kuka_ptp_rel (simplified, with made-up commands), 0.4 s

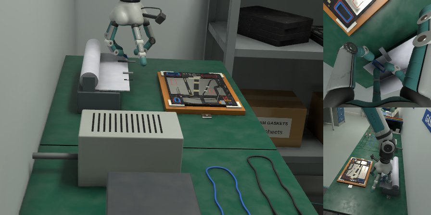R joints -9 67 78 0 35 0, 662 91 73, 0 0 -100, 99 15 0, 34, tips 0 -24 131, 112 -36 130, 16 19 131, -17 21 132, -111 -36 130. Torso joints 866. Base. Camera 503 1506 488, 4 -93 -37, -100 -6 6

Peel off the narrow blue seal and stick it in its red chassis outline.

PTP_REL {A1 0.14, A2 0.43, A3 -0.53, A4 0.00, A5 0.10, A6 -0.14}
GRIP(34.0)
